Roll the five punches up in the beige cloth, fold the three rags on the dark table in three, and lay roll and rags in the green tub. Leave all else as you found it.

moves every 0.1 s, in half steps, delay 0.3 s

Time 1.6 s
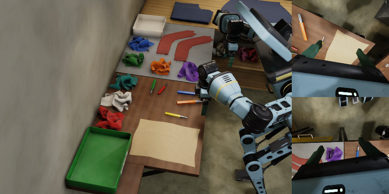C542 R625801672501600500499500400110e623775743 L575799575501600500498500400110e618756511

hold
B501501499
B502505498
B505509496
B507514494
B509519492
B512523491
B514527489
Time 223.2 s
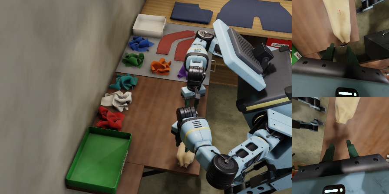C542 R565816589501600496406500465039e583764665 L549817524503600503572500431039e572761448

R501484546503466501500 L490482506498534501500
R502484547503466501500 L490484506498534501500
R501486550503466501500 L490486506498534501500
R501486553503466501500 L488486507499534503500
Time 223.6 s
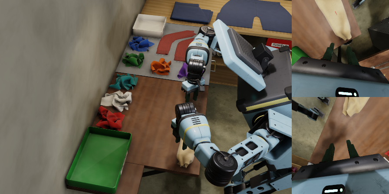C542 R566812599501600497420499440039e589763674 L547813525502600502550501413039e571759450

R502488555503466501500 L488486507499534503500
R502488555503466501500 L488486507498532501500e494488510
R503488556503466501500 L488486507498532501500
R502490552500470500500 L490488506498530501500
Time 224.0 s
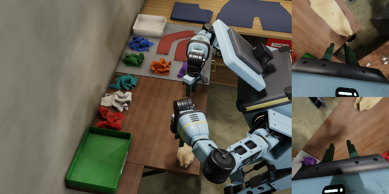C542 R566809609501600499436499424039e593763680 L545810526501600501529501404039e570758452

R501492546500476500500 L490492506498526501500
R501494537503482501500e524496521 L491494505500520500500
R501496525503486501500 L495494503501514502500
R501498513
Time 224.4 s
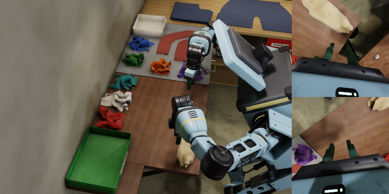C542 R566807622501600499457499410039e602764689 L542807528501600500504500400039e568756455

R500500504500498500500 L500500500500502500500
hold
hold
B503500500
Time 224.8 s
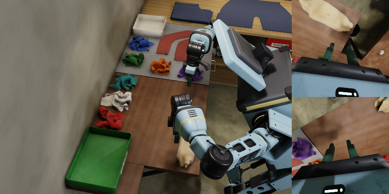C542 R567806625500600500463500407039e604764691 L542807528500600500497500400039e568756455

B514500500
B530500500
B544500500
B553500500
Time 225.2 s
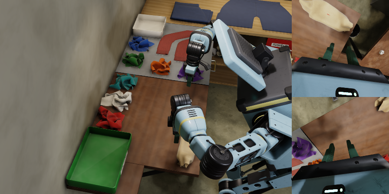C542 R566806625500600500463500407039e604764691 L541806528500600500497500400039e567756455

L496502500 B555500500
B551500501
B540501501
B526501500
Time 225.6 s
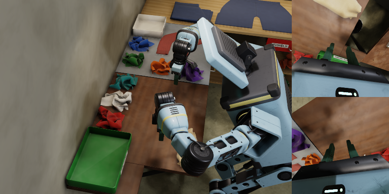C542 R546807629500600500463500407039e587764695 L522807532500600500497500400039e551756459

hold
hold
hold
hold
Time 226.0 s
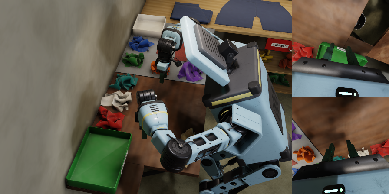C542 R530807632501600500463500407039e569764698 L506807535501600500497500400039e533756462

hold
hold
hold
hold
